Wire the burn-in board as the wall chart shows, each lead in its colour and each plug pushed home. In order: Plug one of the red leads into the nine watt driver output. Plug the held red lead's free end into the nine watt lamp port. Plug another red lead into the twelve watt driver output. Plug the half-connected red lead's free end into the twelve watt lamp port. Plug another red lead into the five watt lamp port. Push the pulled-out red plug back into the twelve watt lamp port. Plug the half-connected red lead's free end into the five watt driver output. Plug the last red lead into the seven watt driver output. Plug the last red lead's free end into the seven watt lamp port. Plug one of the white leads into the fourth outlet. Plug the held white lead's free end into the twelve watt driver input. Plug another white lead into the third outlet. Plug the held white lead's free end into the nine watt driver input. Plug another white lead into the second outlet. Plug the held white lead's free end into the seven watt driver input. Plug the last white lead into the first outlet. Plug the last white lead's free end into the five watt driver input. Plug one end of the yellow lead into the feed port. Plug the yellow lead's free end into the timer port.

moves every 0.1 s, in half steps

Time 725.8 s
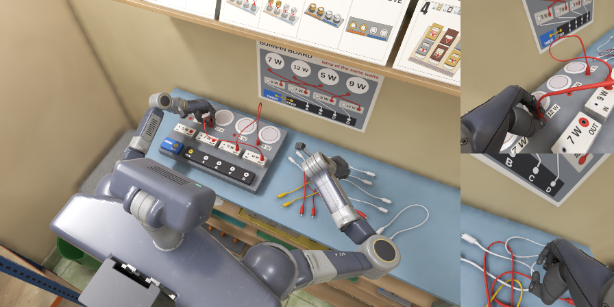C556 R563784409499600501583501556006t517532607i518562608m507544574r490540566l478540559e570734320 L453781478531594485423515438004t515465625i524445626m506446625r490456556l478458551e381759406

hold
L500506500
hold
hold
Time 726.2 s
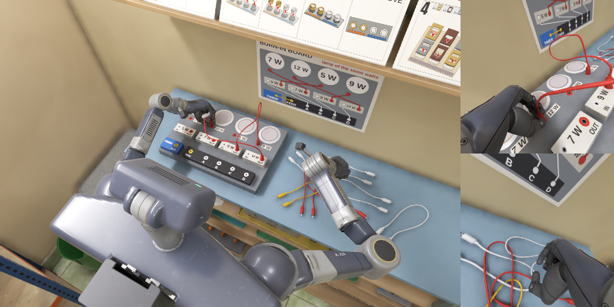C556 R563784409499600501583501556006t517532607i518562608m507544574r490540566l478540559e570734320 L453782479531594485423515438004t515465625i524445626m506446625r490456556l478458551e382760406

hold
hold
hold
L501506497
L501510497t503480493i497513495m499506497
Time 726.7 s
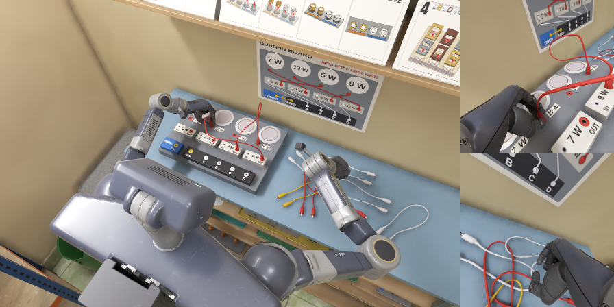C556 R563784409499600501583501556006t517532607i518562608m507544574r490540566l478540559e570734320 L453782479531594485423515438004t515465625i524445626m506446625r490456556l478458551e382760406

L499512498t503478492m499507497
L499514498i496514494
L501514497t502479491i496512495m500509495
L501516495
